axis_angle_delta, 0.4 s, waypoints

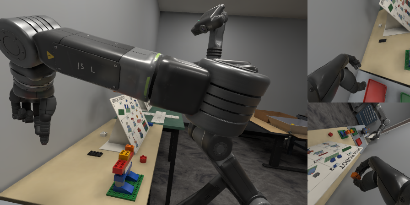R 451 -257 295, 38 -2 -92, 7 100 0, 10, tips 15 32 124, 23 57 125, 6 58 125, -10 42 56, -22 41 51. L 560 310 233, 0 0 -100, -51 86 0, 49, tips 15 -15 124, 23 -79 125, 6 -78 125, -10 -40 66, -21 -39 60. Base. Camera 362 688 390, -15 -98 -16, -99 13 10

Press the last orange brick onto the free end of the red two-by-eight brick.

right position: -2.2 15.9 1.2; rotation: 0.02 0.15 -0.99 5.1; gripper: 0.0; thumb: 0.2 2.1 -0.8; index: -0.2 -1.1 -0.5; middle: -0.1 -1.0 -0.5; ring: 0.0 0.0 0.0; little: 0.1 0.0 0.1
left position: 0.0 0.0 -0.1; gripper: 4.9; thumb: 0.0 0.0 0.0; index: 0.0 -0.1 0.0; middle: 0.0 0.0 0.0; ring: 0.0 0.0 -0.1; little: 0.0 0.1 -0.1
base: 0.0 0.0 0.0
